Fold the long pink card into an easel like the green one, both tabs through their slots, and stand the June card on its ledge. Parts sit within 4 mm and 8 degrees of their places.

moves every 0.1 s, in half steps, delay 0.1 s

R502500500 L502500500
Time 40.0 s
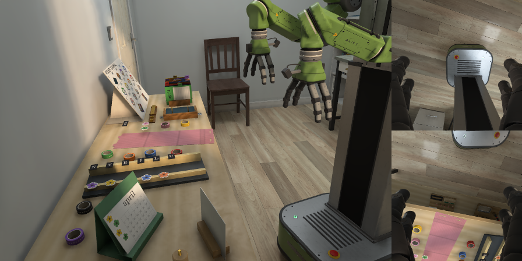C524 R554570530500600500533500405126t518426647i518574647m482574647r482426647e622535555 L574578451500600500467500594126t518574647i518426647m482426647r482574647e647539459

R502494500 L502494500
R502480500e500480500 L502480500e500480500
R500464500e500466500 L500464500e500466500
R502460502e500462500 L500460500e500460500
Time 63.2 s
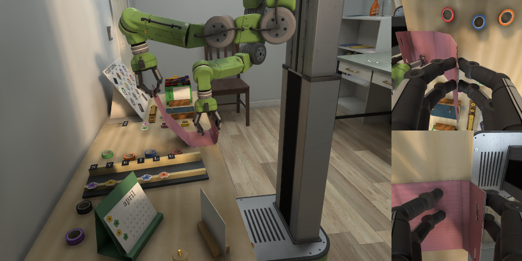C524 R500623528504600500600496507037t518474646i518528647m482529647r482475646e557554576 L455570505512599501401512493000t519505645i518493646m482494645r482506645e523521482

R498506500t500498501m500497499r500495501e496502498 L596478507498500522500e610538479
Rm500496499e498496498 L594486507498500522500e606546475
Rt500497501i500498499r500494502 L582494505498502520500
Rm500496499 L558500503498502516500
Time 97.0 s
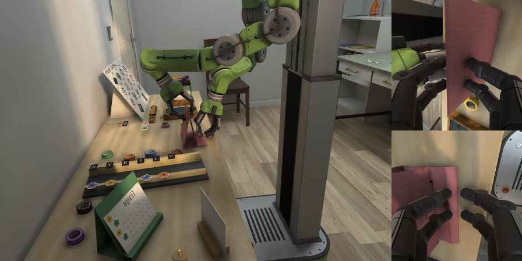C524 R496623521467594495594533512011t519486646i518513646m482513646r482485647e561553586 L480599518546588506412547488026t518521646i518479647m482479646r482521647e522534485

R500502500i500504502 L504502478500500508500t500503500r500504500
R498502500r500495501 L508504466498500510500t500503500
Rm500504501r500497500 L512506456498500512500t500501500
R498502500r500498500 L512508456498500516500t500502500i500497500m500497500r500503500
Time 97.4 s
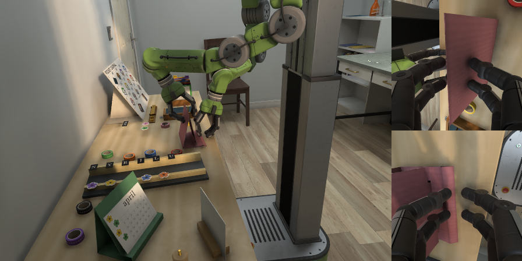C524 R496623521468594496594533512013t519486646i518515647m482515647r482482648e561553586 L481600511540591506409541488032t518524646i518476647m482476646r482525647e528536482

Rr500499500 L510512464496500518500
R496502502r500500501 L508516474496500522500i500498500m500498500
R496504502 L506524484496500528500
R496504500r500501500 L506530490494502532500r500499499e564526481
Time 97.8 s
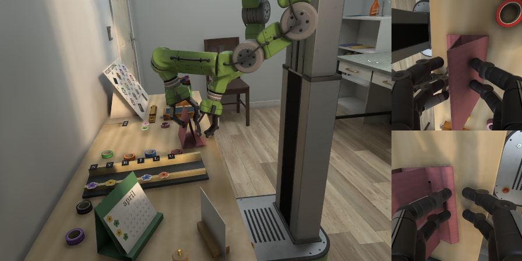C524 R495623521467594496594533512014t519486646i518516647m482516647r482483647e561553586 L482604505525597504404525487036t518526646i518474647m482474646r482528647e539541478

Ri500501500m500501500 L506536494494502534500e566522481
Rm500500501e498496496 L504534494494500534500r500498499e562524479
Rm500499500 L502530496496500528500r500498500e550522481
Rr500500501 L498520498498500518500r500497500
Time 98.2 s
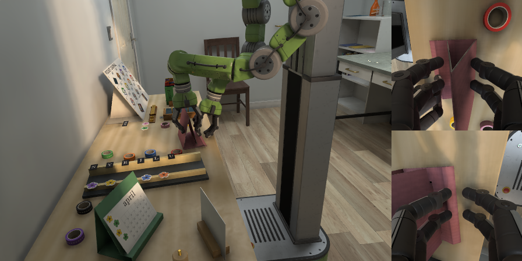C524 R495623521467594496594533512014t519486646i518516647m482516647r482484647e561554585 L482609504504600500401504487037t518526646i518474647m482474646r482528646e549545475

Ri500499500 L496512498500500504500
L490500498502500494500r500497500
Rm500499499 L486496498502500484500r500497500
Rr500501500 L486492498502500480500
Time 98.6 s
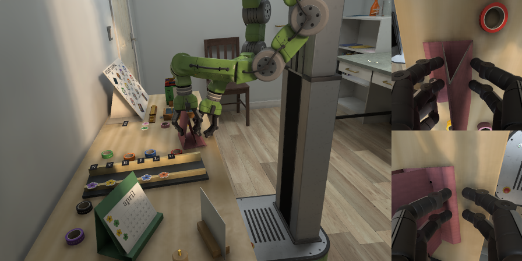C524 R495623521467594496594533512013t519486646i518515647m482515647r482485647e561553585 L480611504502600500401502487036t518526646i518474647m482474646r482526646e551546474

L486490498504500476500
Ri500500499 L488492498504500478500t500502500i500497499m500497500r500501500
R502502502500500504500 L490492498502500482500r500502500
R502502502500500506500r500501499 L496494500502500486500t500502500m500498500
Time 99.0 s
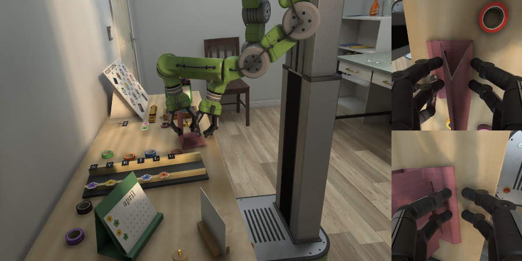C524 R495623521466594495593534512013t519486646i518515646m482514646r482486647e561553586 L478610503520598503403520487040t518527646i518472646m482472647r482527646e538543477

R502500500500500508500 L500498500502500490500i500499500r500501500
R502500500500500510500 L502502500500500492500t500503500i500498500m500497500r500503500
R502498500498500512500 L502504500500500494500r500503500
R504498500498500512500r500499501 Lm500498500
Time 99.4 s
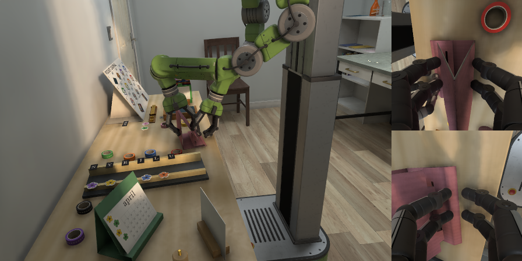C524 R495623521460591495591540512013t519486646i518515646m482514646r482487646e561553588 L477610503526597503404526487045t518530646i518469646m482470647r482531647e534542478

R504500502498500512500r500498501 L504504500
R504500500498500514500 L506504500
R504500500498500514500r500498501 L508504500500500502500r500499500
R504498500498500512500 L508502500
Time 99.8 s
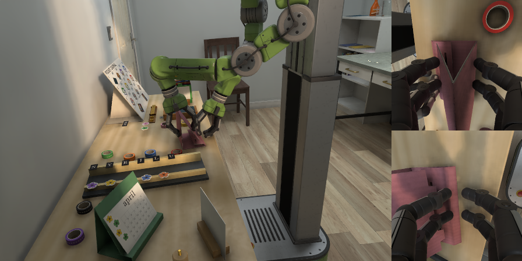C524 R495622521453588494587548511013t519486646i518515646m482514646r482487646e561553591 L478610503526596503404526487046t518531646i518469646m482469647r482532647e535542478

R504498500500500508500r500497501 L506502500500500502500
R504498500500500506500 L504502500500500502500
Rr500498501 L504502500i500501501r500498500
R502500500r500501500
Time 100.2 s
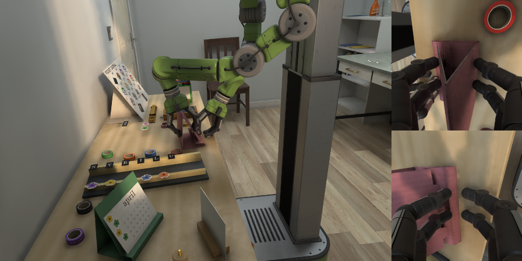C524 R495622522448585494584553511013t519486646i518515646m482514646r482484647e561552593 L479611504525597503404525487047t518531646i518468646m482469647r482532647e536543478

hold
Li500502500r500497500
hold
hold
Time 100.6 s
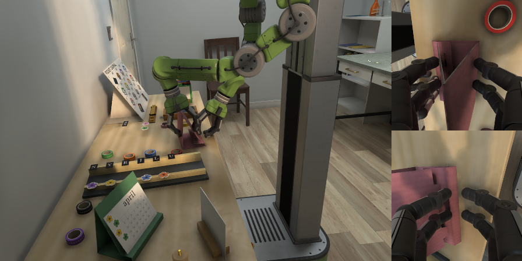C524 R495622522448585494584553511013t519486646i518515646m482514646r482485647e561552593 L479611504525597503404525487047t518531646i518468647m482469647r482532647e536543478

Li500503500
Rr500501499 Lr500497500
R504500500 Li500503499
hold
hold
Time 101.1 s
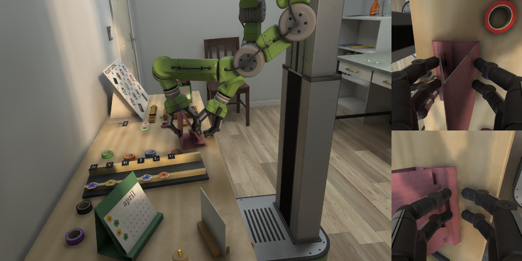C524 R496622522448585494584553511013t519486646i518515646m482514646r482486646e560552594 L479611504525597503404525487047t518531646i518469647m482469647r482531647e536543478

hold
R500498500500498502500 L498498498500498498500r500497500
R502498500500496502500 L494498498500496496500
R502498500500494502500 L490496496502494492500
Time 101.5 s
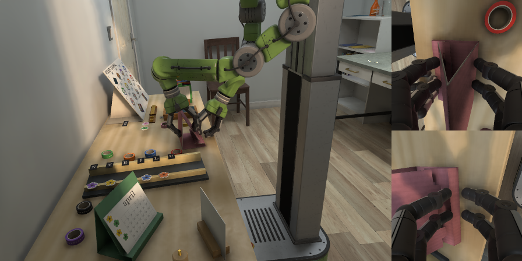C524 R496622522447585493584553512013t519486646i518515646m482514646r482486646e561552594 L478611503526596504405526486046t518531646i518469646m482469647r482530647e535543478

R502500500500494502500 L486494496502494488500i500502500
R502498500498496504500 L484494496502496484500
R504498500498496504500r500499501 L482494496502498484500r500499499
R506498502498498506500 L480494496504500480500
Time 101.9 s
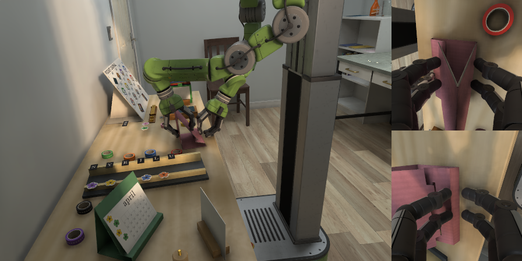C524 R496622522446584491582555514013t519486646i518515646m482514646r482486646e561552595 L476610503534594506408535483045t518531646i518470646m482469647r482529647e529541479

R508498502498500510500 L480494494506500476500r500501500
R508498502498500512500 L480494494506500476500i500499500r500502500
R508498500498500512500 L482494496504500476500
R506498500498500510500 L486496498504500482500
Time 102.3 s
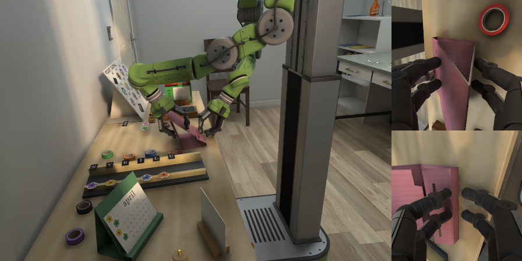C524 R497621522440580489578561514013t519486646i518515646m482514646r482485647e560551598 L472609502550586509415550485045t518531646i518470646m482469647r482531647e516536480

R506500500498500508500r500501500 L492496498502500488500i500499500
L498498498502500494500
hold
hold
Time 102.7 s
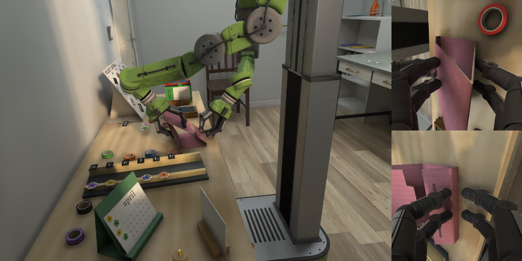C524 R497621522437577489575564514013t519486646i518515646m482514646r482486647e558551600 L470608502557582510420558486046t518531647i518469646m482469647r482531646e506532481

hold
hold
hold
R500496500t500499500r500501499
R500492498t500503499i500495499m500495499r500506498
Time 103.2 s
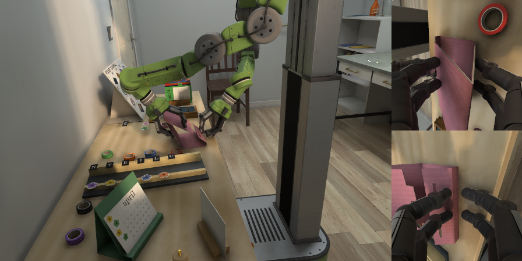C524 R497621522437577489576564514013t519486646i518515646m482514646r482486647e558551600 L470608502557582510419558486046t518531647i518469646m482469647r482531646e506532481

R498488498502500498500t500506498i500491497m500491497r500511496
R496486498502502496500i500491497m500491497
R496488498502502496500t500498501i500501501m500501501r500498501
R498490498t500497502m500505502r500493502
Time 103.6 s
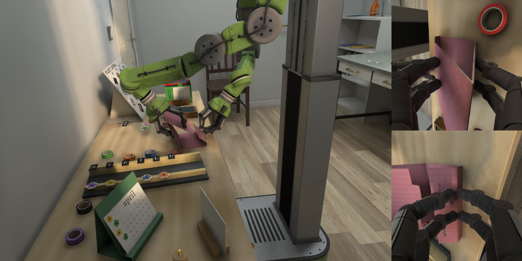C524 R496619522439578490577562514001t519490645i518507644m482508644r482494644e559551599 L470608502557582510419557486046t518531647i518469646m482469647r482531646e506532481

R500494498500500498500r500494503
R502498500i500503501
Rr500499501
hold
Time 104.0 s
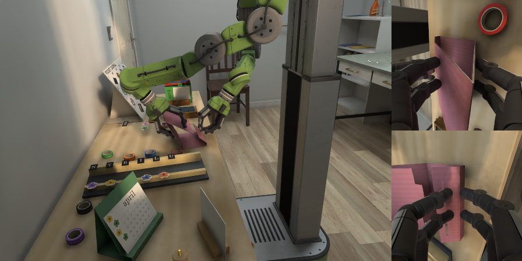C524 R496618522439579490578561514009t519487647i518513646m482513646r482488647e560551599 L470608502557582510419557486046t518531647i518469646m482469647r482531646e506532481

hold
R498500498
R496500498500500498500
R494500498500500496500
R494500498500500494500
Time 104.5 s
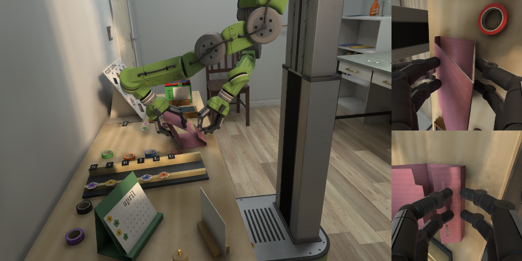C524 R495619522441580490579560514009t519487647i518513646m482513646r482488647e560551598 L470608502557582510419557486046t518531647i518469646m482469647r482531646e506532481

R494504498
R498506500500500500500
R500508500500500504500
R500510500
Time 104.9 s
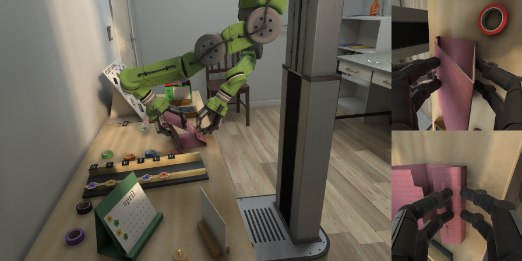C524 R494620521441580490579560513009t519487647i518513646m482513646r482488647e561552597 L470608502557582510419557486046t518531647i518469646m482469647r482531646e506532481

R500510500500500504500
R502510500500500504500
R502508498500500504500
R502506498500500504500r500500499
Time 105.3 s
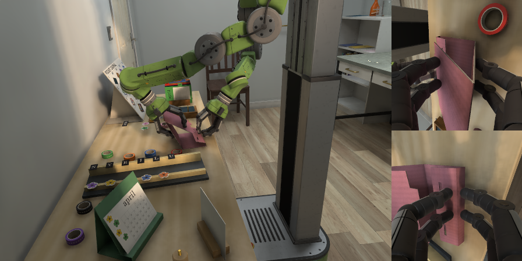C524 R494622521439578490577562513009t519487647i518513646m482513646r482487647e560552597 L470608502557582510419557486046t518531647i518469646m482469647r482531646e506532481

R502504500
R502502500500500502500r500501499
hold
hold
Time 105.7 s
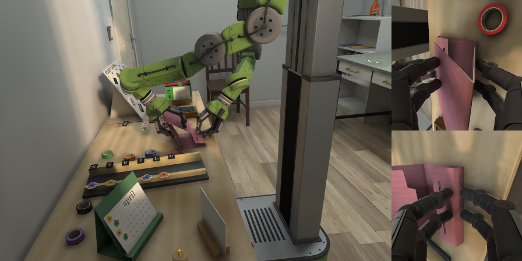C524 R494622521438577490576563513009t519487647i518513646m482513646r482486646e560552597 L470608502557582510419557486046t518531647i518469646m482469647r482531646e506532481

R502500502 L504498500
R504502502500502498500r500502499 L504498502500502500500
R508502502 L506498504
R510500502500504498500r500503500 L508498508500504500500
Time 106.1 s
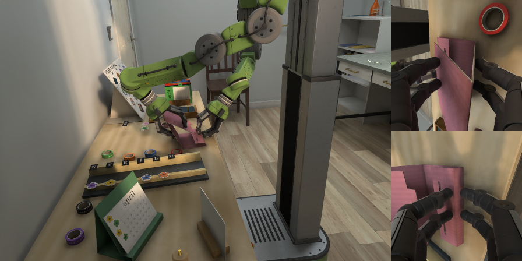C524 R495622522438578490577563512009t519487647i518513646m482513646r482486646e560552597 L471608502557582510419558487046t518531647i518469646m482469647r482531646e507532482

R514500504500504498500 L510500510500506500500
R514500504500506498500r500503500 L512498510500508500500
R516500504500506500500 L512498510500508500500
R516500504500508500500r500503499 L512498510500506500500
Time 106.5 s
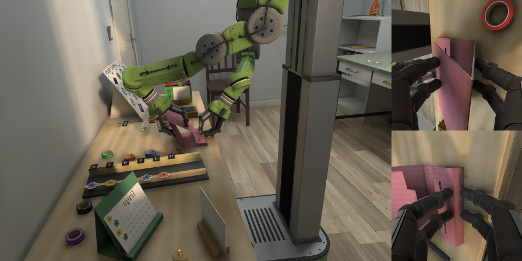C524 R497622522439579492578562510009t519487647i518513646m482513646r482487647e559552598 L472608504557582507419558490046t518531647i518469646m482469647r482531646e508532483

R516500504502508500500 L512500510500506500500
R516500502502506500500 L512500510500506500500
R514500502500504500500 L512498508500506500500
R514500502500504500500 L510498506500506500500
